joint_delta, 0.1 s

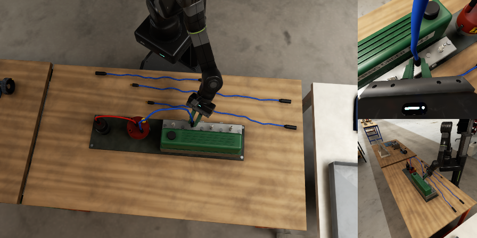R joints -66 41 105 -69 36 122, 405 415 117, 62 3 -79, 5 -100 0, 16. Torso joints 466. Base. Camera 759 653 1434, -24 -21 -95, -59 81 -4

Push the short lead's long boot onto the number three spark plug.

R499498501498501502512 B500500500
